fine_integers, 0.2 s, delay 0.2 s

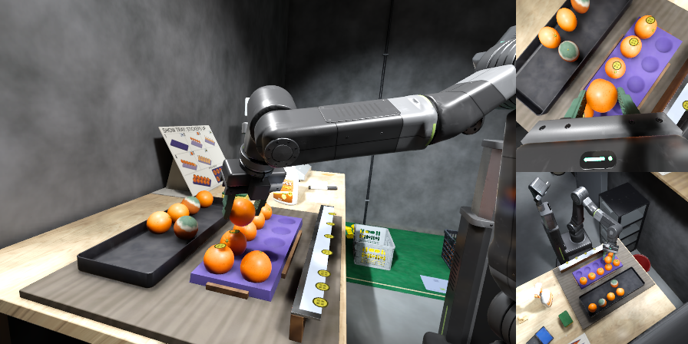R 129 -544 129, -35 -36 -86, -72 70 -1, 56. Base. Camera 628 -317 319, -91 -36 -19, -37 93 5
12861,-54396,12924,10250,-24372,2833,5557,0,0,0

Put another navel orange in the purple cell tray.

11603,-48974,9966,10098,-24390,2693,5253,-15,-5,2
